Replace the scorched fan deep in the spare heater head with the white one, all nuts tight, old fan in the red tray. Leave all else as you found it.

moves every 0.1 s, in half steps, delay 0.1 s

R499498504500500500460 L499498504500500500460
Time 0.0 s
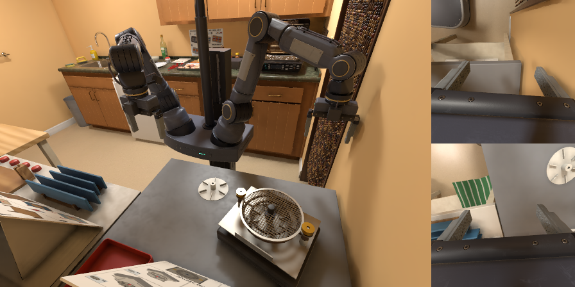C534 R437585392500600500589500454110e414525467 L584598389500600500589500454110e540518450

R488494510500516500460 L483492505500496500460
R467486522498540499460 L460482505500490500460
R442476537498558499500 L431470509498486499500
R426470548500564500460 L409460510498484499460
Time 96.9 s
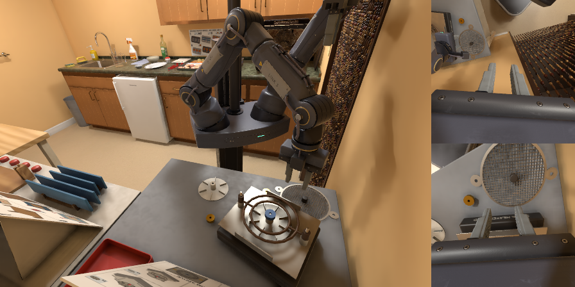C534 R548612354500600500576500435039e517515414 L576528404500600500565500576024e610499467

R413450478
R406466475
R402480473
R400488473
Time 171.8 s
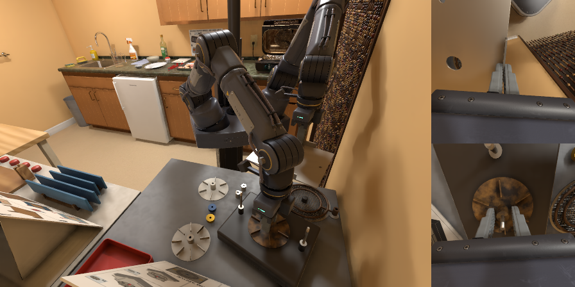C534 R525624329500600500565500576028e496526391 L562598386500600500564500577002e590498445

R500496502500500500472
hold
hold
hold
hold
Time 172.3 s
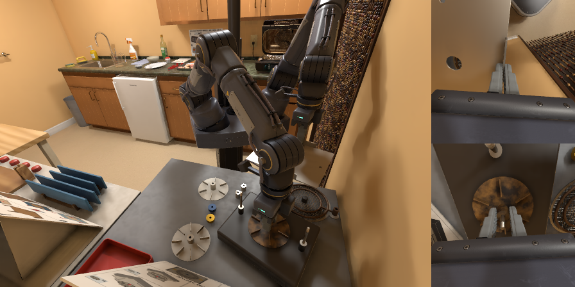C534 R525623329500600500565500576020e496526391 L562598386500600500564500577002e590498445

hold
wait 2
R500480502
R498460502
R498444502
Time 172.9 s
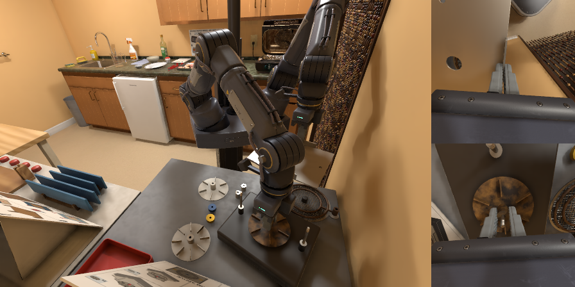C534 R525621329500600500565500576019e496525391 L562599386500600500564500577002e590498445

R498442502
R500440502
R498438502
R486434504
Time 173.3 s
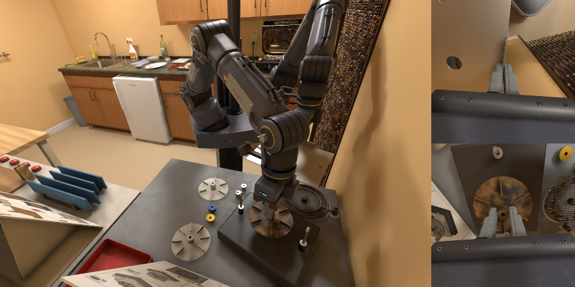C534 R525609329500600500565500576020e494520394 L562598386500600500564500577002e590498445

R466434504
R434454504
R404480505
R390498505
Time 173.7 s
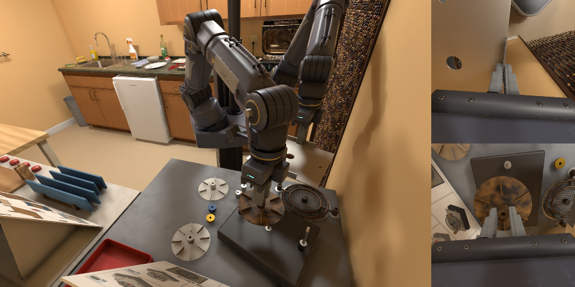C534 R515598329500600500565500576019e489515398 L562598386500600500564500577002e590498445

R390504505
R392508507
R394514506
R394520506e458498503
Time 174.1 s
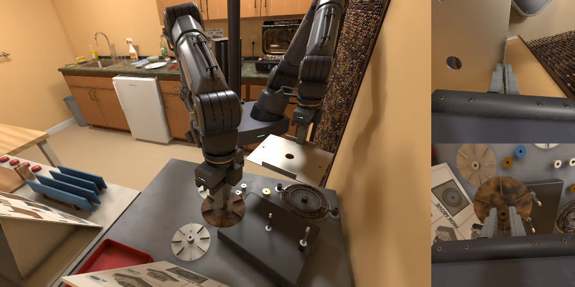C534 R492600330500600500565500576019e477510400 L562598386500600500564500577002e590498445

R394526506e460502499
R394528504e457506497
R396532504e457510493
R396532502e458516489
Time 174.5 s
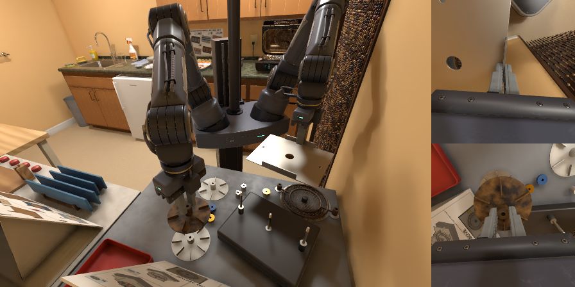C534 R470605331500600500565500576019e467510401 L562598386500600500564500577002e591498445

R397532496e460522485
R403532481
R407534467
R414534452
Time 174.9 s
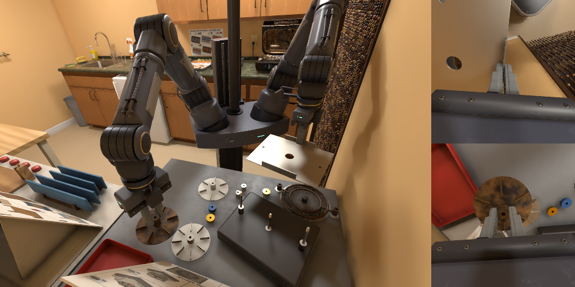C534 R449613328500600500565500576019e459515397 L562598386500600500564500577002e590498445

R422532439
R430532432
R433530429
R447524442
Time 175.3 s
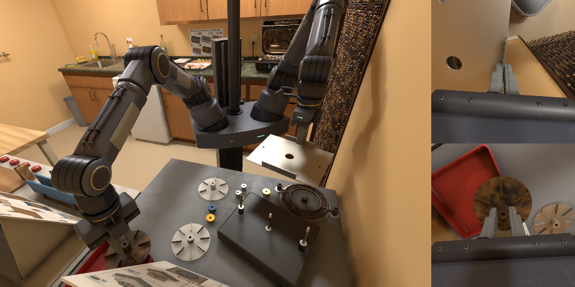C534 R433620314500600501565499576019e452530387 L562598386500600500564500577002e591498445

R461516458
R479506478
hold
hold
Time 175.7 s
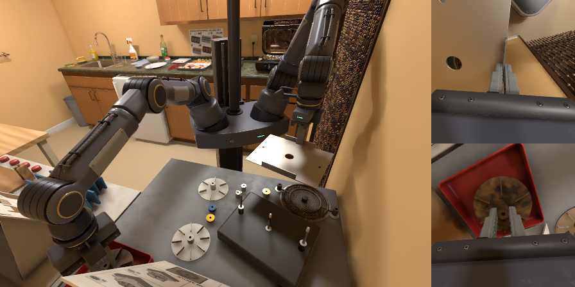C534 R425624307500600500565500576019e448547380 L561598386500600500564499577002e590498446

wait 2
R502498504
R504496504
R504496504
hold
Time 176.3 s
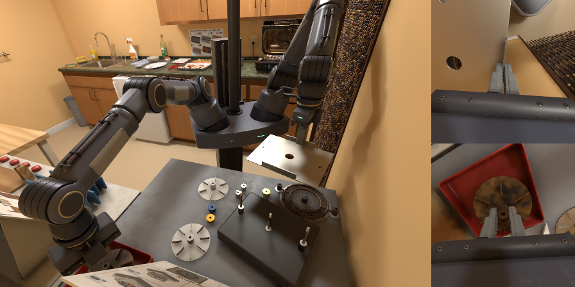C534 R425623307500600500565500576019e448547380 L562598386500600500564499577002e590498445

hold
hold
R496514504
R493530505
R493540505
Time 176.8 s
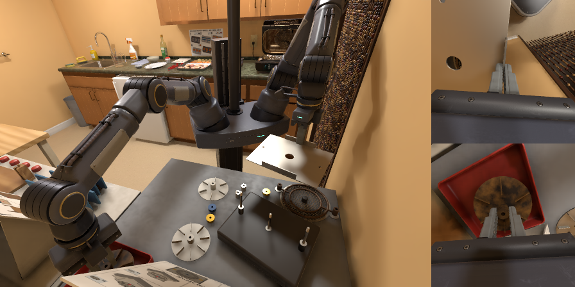C534 R425625307500600500565500576019e448547380 L562598386500600500564500577002e590498445

R496536504
R500528504
R500518502
hold
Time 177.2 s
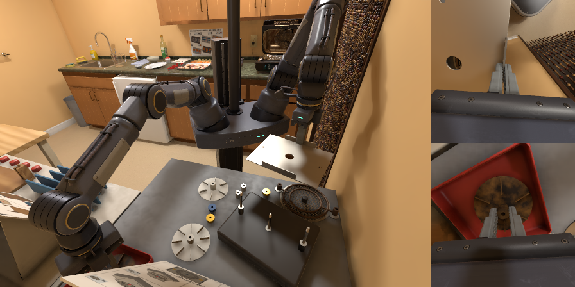C534 R424632307500600500565500576019e447551379 L562598386500600500564500577002e590498445

hold
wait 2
R500512502500500500510
R500512502500500500509
hold
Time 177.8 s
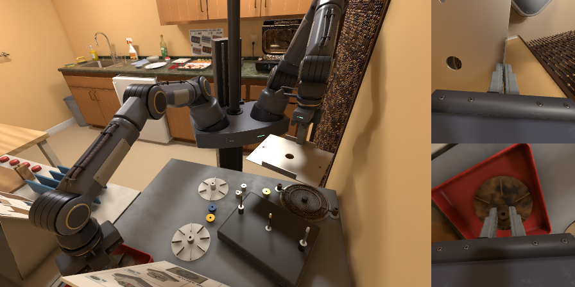C534 R424632307500600500565500576019e447552379 L562599386500600500564500577002e590498445

hold
R502492504
R502476504
R503460506
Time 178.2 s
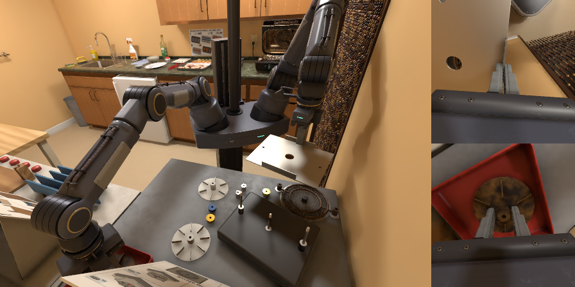C534 R424634307500600500565500576028e447552379 L562598386500600500564499577002e590498445

R512456515
R526460529
R548472553
R565486573
